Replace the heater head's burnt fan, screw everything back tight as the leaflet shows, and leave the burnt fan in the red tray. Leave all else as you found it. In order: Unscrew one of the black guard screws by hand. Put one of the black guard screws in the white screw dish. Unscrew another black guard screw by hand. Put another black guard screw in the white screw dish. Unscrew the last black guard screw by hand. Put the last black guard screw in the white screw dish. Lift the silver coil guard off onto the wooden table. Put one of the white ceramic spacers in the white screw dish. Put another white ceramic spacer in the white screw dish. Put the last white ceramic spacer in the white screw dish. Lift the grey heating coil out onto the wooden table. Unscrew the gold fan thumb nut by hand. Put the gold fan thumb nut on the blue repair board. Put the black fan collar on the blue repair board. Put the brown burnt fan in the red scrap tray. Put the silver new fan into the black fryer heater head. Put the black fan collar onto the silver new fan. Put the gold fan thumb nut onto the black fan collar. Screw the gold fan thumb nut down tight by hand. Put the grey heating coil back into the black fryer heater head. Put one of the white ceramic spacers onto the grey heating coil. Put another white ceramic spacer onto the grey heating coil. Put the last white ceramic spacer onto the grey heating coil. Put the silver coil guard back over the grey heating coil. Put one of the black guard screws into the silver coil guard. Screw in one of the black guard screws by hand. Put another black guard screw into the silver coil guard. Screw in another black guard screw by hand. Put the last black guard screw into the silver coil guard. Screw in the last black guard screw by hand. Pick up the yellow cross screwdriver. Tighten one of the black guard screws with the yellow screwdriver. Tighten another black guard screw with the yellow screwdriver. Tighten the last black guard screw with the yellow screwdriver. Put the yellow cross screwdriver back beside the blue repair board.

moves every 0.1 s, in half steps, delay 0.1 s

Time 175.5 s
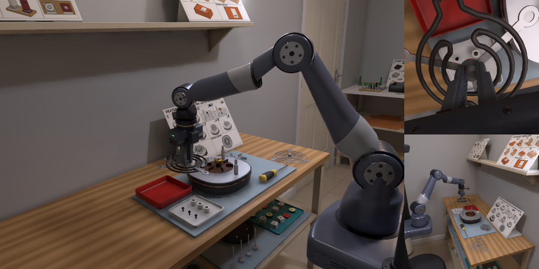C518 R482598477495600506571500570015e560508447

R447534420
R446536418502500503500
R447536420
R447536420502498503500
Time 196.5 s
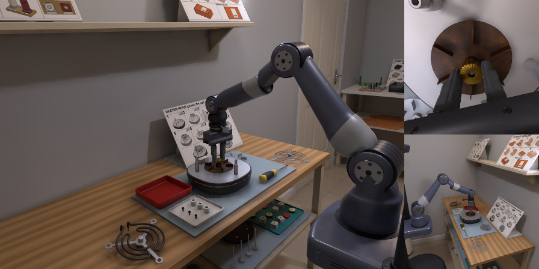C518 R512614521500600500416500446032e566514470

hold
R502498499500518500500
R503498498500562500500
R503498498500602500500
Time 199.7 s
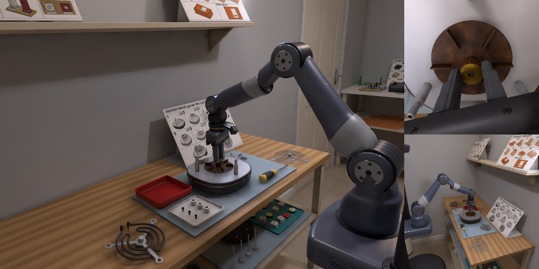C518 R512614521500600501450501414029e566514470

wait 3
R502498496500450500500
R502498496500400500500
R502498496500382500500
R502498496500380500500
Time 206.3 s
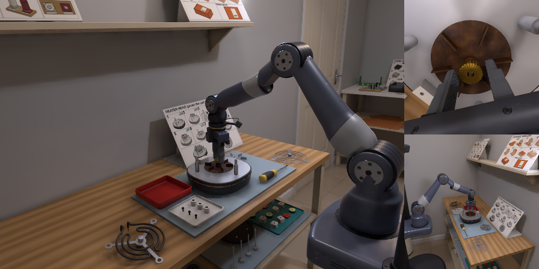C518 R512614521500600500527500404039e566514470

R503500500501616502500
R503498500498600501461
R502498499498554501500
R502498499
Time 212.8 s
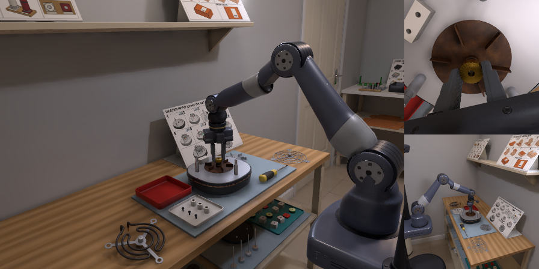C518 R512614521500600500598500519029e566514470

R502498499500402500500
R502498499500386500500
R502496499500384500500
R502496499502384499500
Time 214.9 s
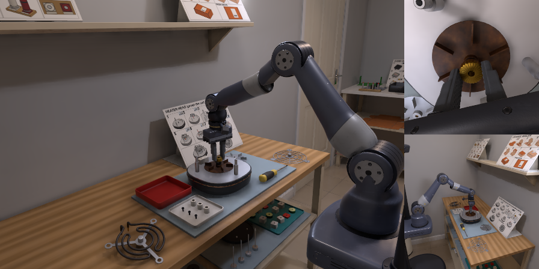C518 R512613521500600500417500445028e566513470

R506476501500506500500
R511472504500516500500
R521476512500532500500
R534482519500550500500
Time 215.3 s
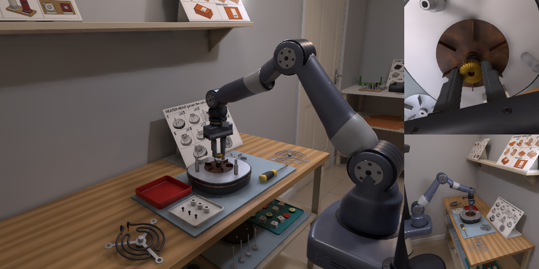C518 R513608522500600500414500450028e568512469

R548496527500574500500
R558510534500592500500
R565520537500600500500
R569524539500606500500
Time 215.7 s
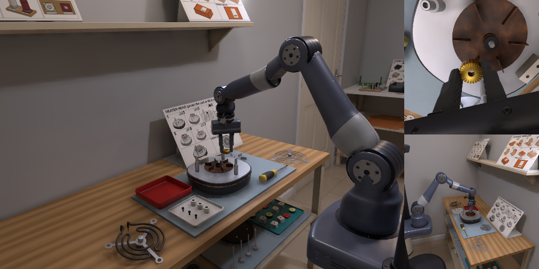C518 R522608528500600500400500500028e572510471

R567524540500608500500
R567524540500610500500
R563524538501608502500
R564528535501608502500
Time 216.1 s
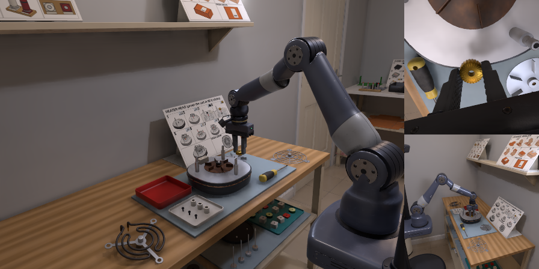C518 R537613536501600500432501574028e578511476

R556536531500608500500
R545544526498606501500
R532552519500602500500
R523554510500592500500
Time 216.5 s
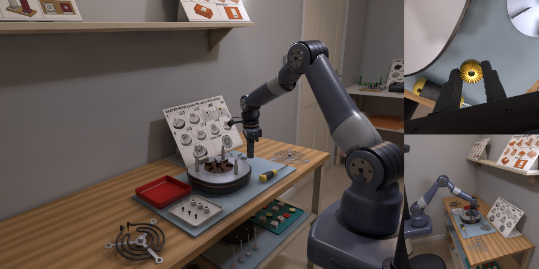C518 R548622544500600499508501600028e581514483

R512548506501576502500
R507540502501560502500
R504528499500540500500
R502516499500524500500
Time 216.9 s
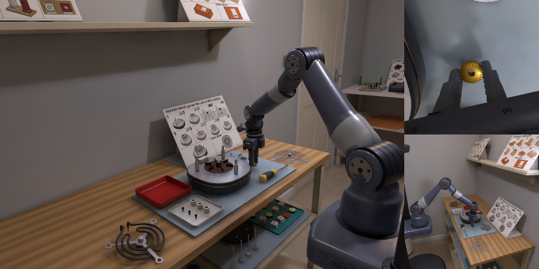C518 R551633546500600500562500578028e581519488

hold
hold
R500498497500500500500
hold
hold
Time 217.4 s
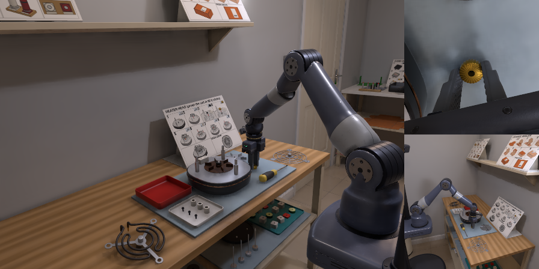C518 R551635546500600500571500571028e580520489

R502502499
R502504499
R502504499
R502504499
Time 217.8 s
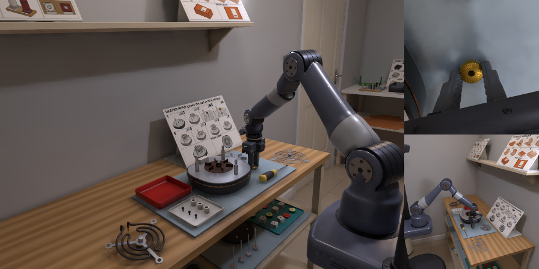C518 R551636545500600500571500571028e580521489

R502506499
R502506499
R502498499
hold
hold
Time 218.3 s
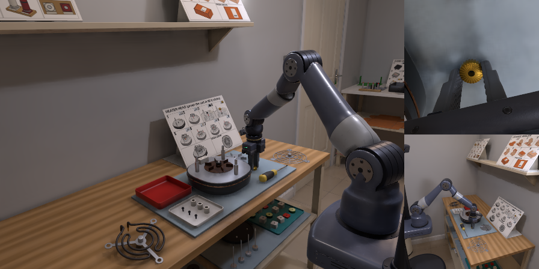C518 R551636545500600499571500571028e580521489

hold
hold
hold
R502498499500500500511
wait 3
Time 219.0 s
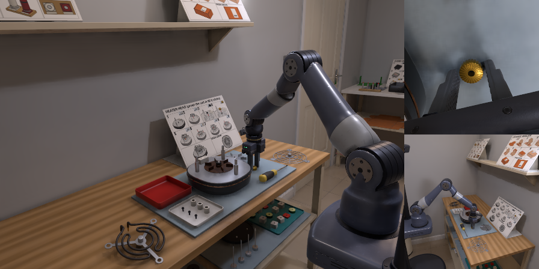C518 R551636545500600499571500571040e580521489

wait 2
R502492499
R502484499
R502474499
R499462498
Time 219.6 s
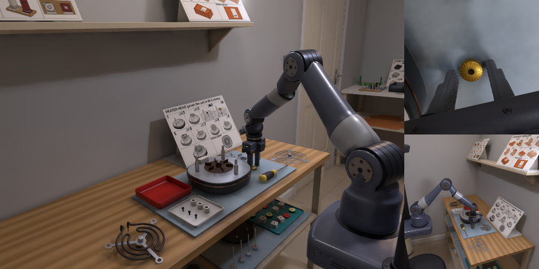C518 R551635545500600500571500571039e580520489

R494448495
R487438490500500500492
R477432482
R461432474
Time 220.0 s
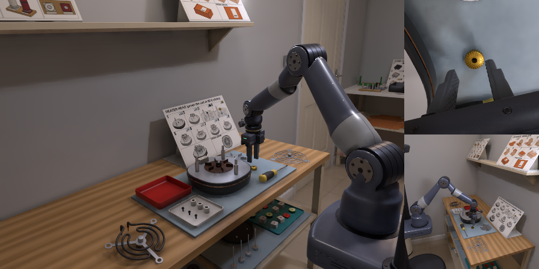C518 R550624545500600500571500571034e581515484

R445438466
R434444459501500502500
R429452455
R425460453
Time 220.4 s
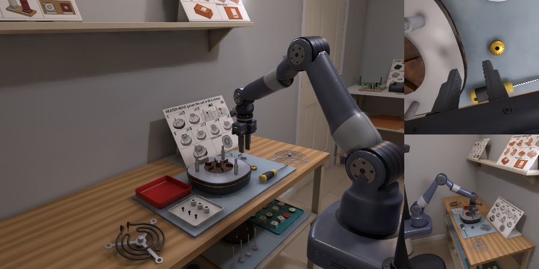C518 R539611538500600500571500571031e579510476

R422474453
R424486452
R433498457
R446504465
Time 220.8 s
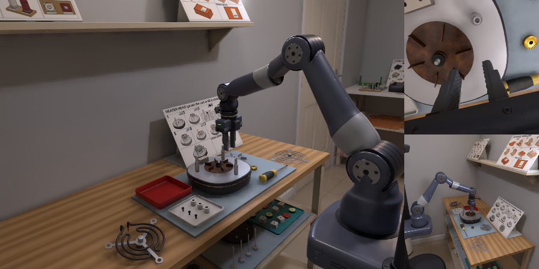C518 R522605527500600500571500571031e573509470

R462506476
R476506485
R488502491
hold
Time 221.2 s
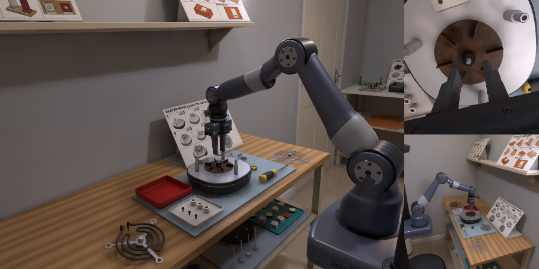C518 R512606522500600500571500571031e568511469

hold
hold
R503506500
R504514499
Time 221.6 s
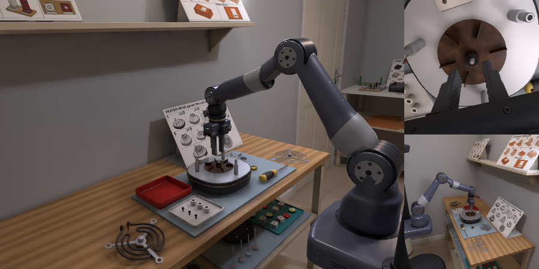C518 R512606521500600500571500571031e568511468

R504524499500502500500
R503532500
R503534500
R503532500
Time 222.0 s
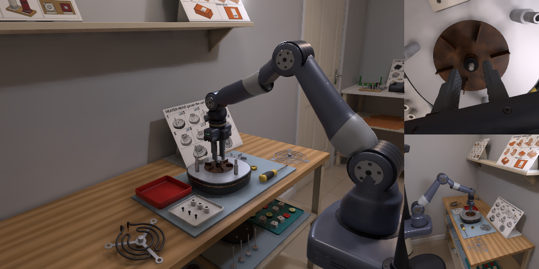C518 R512612521500600500571500570031e566513470

R503524498
R502516499
hold
hold
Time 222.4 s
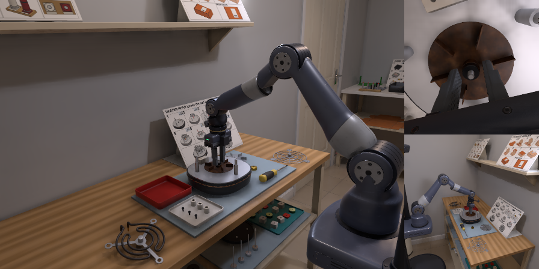C518 R512617521500600500571500570031e565515471

R502498499500500500468
hold
hold
hold
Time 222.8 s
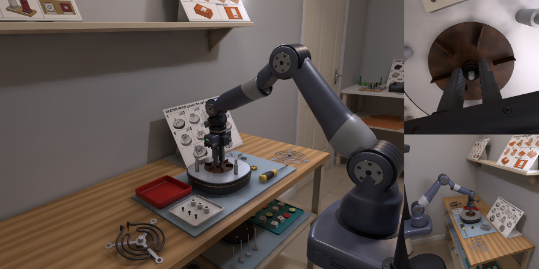C518 R512617521500600500571500570021e565515471

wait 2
R504492499
R504484499
R504472499
R506464501
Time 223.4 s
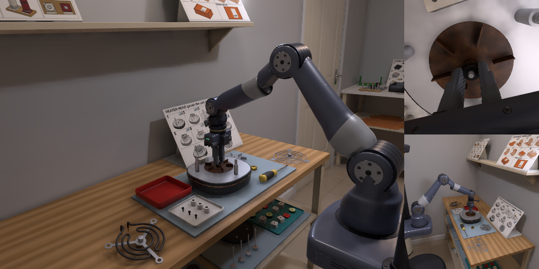C518 R512616521500600500571500570021e565514471

R516464508
R528470517
R540484527
R555498536
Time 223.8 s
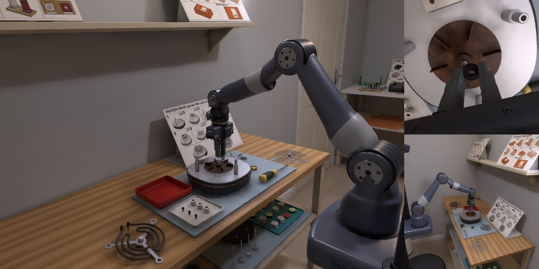C518 R515609523500600500571500570021e569512470

R570512547
R580522553
R582528553
R582530553
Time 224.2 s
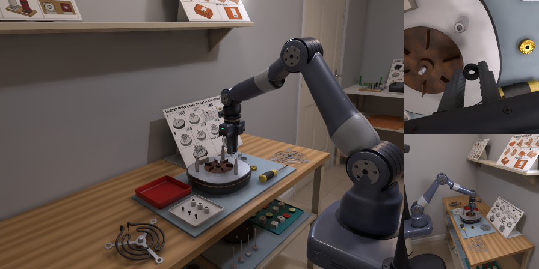C518 R529611533500600500571500570021e575511475

R582534553
R580538553
R577540553
R573542548
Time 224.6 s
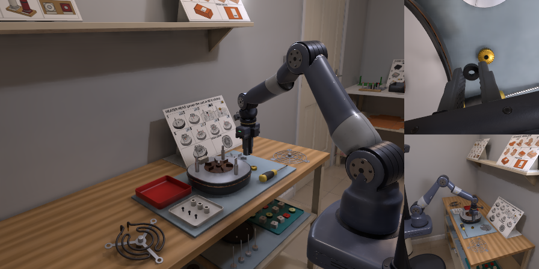C518 R547619545500600500571500570021e581515483

R560546540
R546546531
R530540520
R520532510
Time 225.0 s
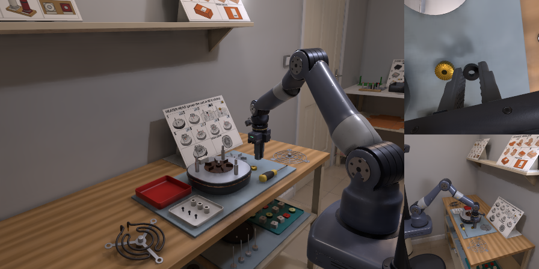C518 R560629555500600500571500570021e585521491

R510522503
R502514499
R499506498
hold
